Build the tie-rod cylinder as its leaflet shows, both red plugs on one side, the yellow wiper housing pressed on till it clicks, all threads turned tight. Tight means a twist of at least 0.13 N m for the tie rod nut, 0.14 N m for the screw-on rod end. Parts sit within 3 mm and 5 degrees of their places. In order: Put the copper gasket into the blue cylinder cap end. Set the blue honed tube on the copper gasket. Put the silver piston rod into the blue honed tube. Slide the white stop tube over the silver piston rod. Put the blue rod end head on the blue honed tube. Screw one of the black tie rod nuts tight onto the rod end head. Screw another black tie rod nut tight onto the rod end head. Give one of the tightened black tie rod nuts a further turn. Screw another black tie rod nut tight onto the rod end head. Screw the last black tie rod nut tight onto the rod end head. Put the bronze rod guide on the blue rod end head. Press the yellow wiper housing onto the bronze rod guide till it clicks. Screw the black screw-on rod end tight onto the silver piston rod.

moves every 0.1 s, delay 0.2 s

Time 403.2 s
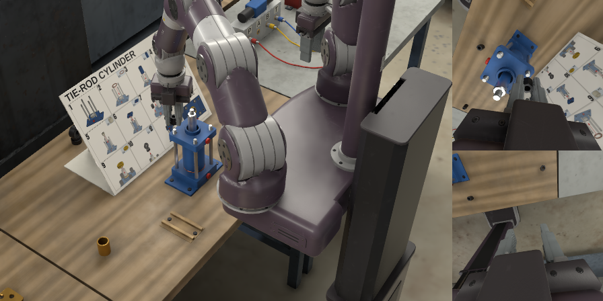C543 R557762625500600500558500581046e563645590 L469787585500600500401500515016e487676544

L500515498500500500500
L500508498
L501503498
hold
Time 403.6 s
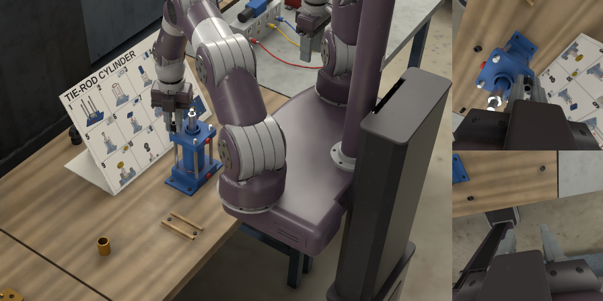C543 R557762625500600500558500581046e563645590 L469792584500600500401500515016e486680545

hold
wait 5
L501500498
L501501498500504500500
L501501498500524500500
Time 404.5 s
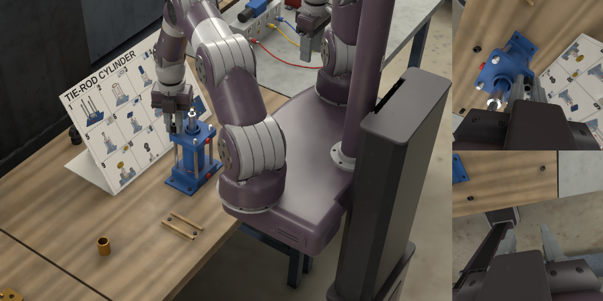C543 R557762625500600500558500581046e563645590 L469793584500600500401500515016e486680546

L501501498500546500500
L501501498500556500500
L501501498500559500500
L501501498500559500500
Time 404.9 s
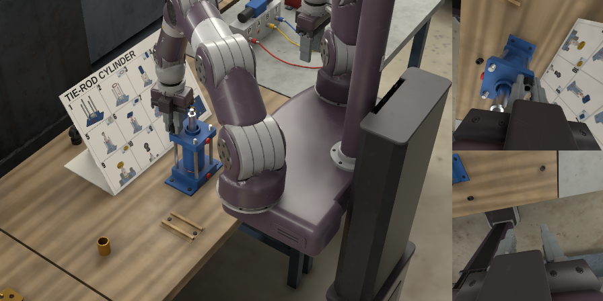C543 R557762625500600500558500581046e563645590 L468793584500600500412500548016e486681546

L501501498500558500500
L501501498500559500500
L502501498500559500500
L502501498500559500500
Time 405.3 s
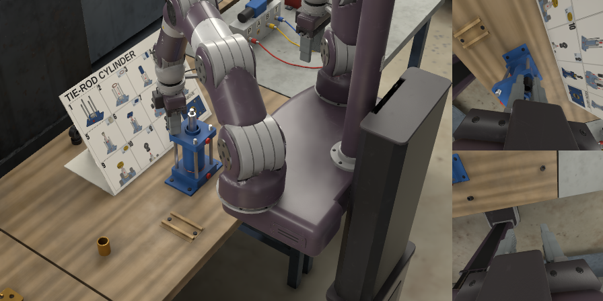C543 R557762625500600500558500581046e563645590 L468793585500600500480500598016e486681546

L502501498500559500500
L502501497500559500500
L502501497501559500500
L502501497501559500500
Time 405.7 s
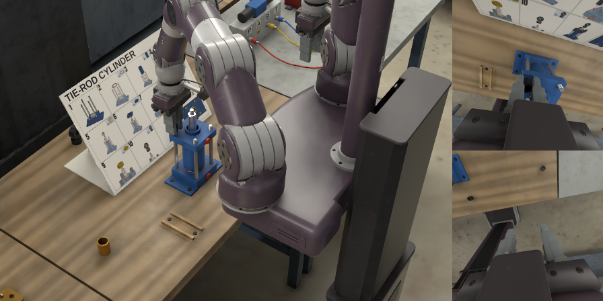C543 R557762625500600500558500581046e563645590 L468793585500600499562500578016e486681546

L502501497500559500500
L502501497500559500500
L502501497500559500500
L502501497500559500500
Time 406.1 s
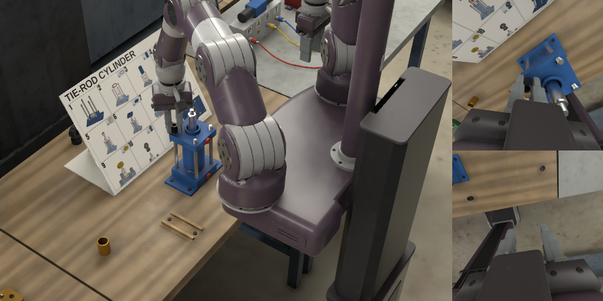C543 R557762625500600500558500581046e563645590 L469793585500600499600500502016e486681546

L501501497500559500500
L501501497500559500500
L501501497500558500500
L501501497500558500500
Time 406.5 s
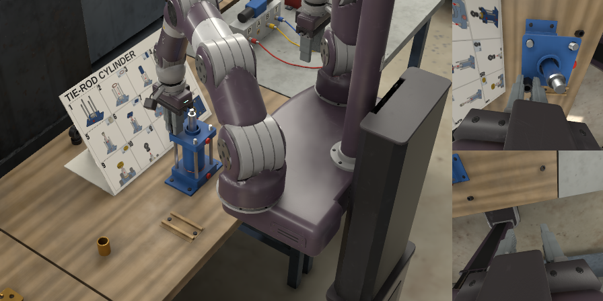C543 R557762625500600500558500581046e563645590 L469793585500600499566500425016e486681546

L501501497500559500500
L501501497500559500500
L501501497500555500500
L501501497500535500500
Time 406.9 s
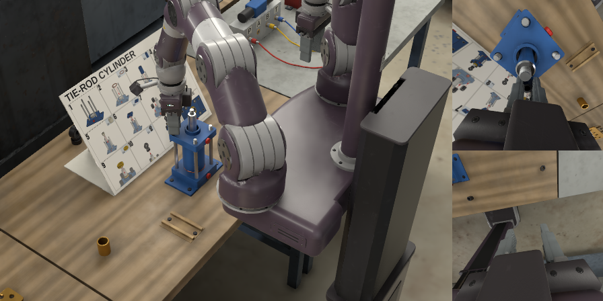C543 R557762625500600500558500581046e563645590 L469793585500600500485500401016e486681546

hold
hold
L501500497500501500500
hold
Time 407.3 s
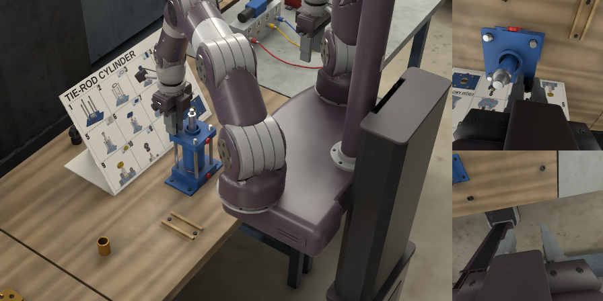C543 R557762625500600500558500581046e563645590 L469794585500600500438499422016e486681545

hold
L501501497500500500510
L501501497500500500509
L501500498
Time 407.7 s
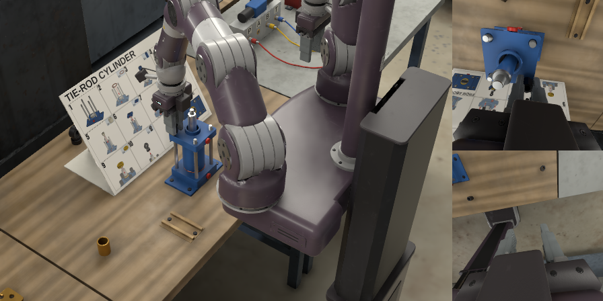C543 R557762626500600500558500581046e563645590 L469794584500600500437499422016e486681545

hold
L500499499500496500500
L500499499500476500500
L500499499500454500500
